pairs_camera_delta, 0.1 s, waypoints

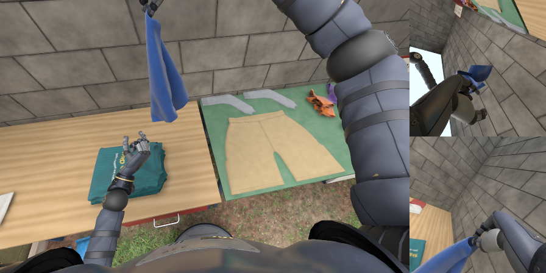R -133 -299 361, -48 39 78, -84 -47 -28, 0, tips 13 39 125, 17 50 125, 6 45 63, -10 43 56, -22 42 51. L -262 2 579, -36 -91 21, -93 33 -17, 22, tips 15 -21 125, 15 -73 126, 6 -44 74, -10 -40 66, -21 -39 59. Base. Head -5 55. Camera 1596, 0 -57 -82

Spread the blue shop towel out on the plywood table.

R: position x=-7 y=+0 z=-13 rotation rx=+0.0 ry=-2.1 rz=-3.1 thumb thumb_x=+6 thumb_y=+36 thumb_z=-17 index index_x=+7 index_y=-33 index_z=-18 middle middle_x=+0 middle_y=-1 middle_z=+1 ring ring_x=+0 ring_y=+0 ring_z=+0 little little_x=+1 little_y=-1 little_z=+0 | L: position x=+3 y=+10 z=+0 rotation rx=+6.9 ry=-5.7 rz=+1.7 grip=+1 thumb thumb_x=-1 thumb_y=+1 thumb_z=+0 index index_x=+1 index_y=+0 index_z=+0 middle middle_x=+0 middle_y=+0 middle_z=+0 ring ring_x=+0 ring_y=+0 ring_z=+0 little little_x=+0 little_y=+0 little_z=+0 | base forward=+0 left=+0 turn_left=+0.0 | head pan=+0.1 tilt=+0.0
